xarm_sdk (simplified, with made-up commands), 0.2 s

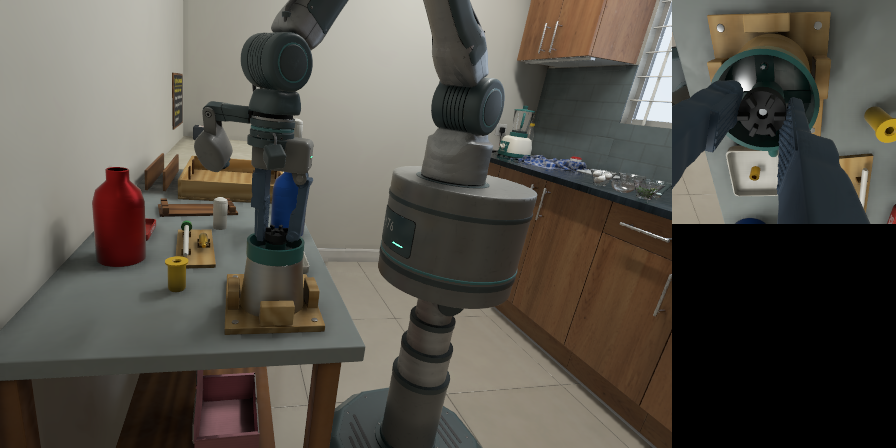R 517 215 954, -1 -1 -100, 91 -40 0, 34. Base. Camera 633 806 1171, -35 -89 -31, -94 33 12
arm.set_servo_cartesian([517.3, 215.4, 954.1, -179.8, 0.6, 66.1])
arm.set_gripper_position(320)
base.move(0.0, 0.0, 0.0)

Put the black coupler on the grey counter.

arm.set_servo_cartesian([518.0, 223.0, 954.7, -179.9, 0.2, 93.6])
arm.set_gripper_position(265)
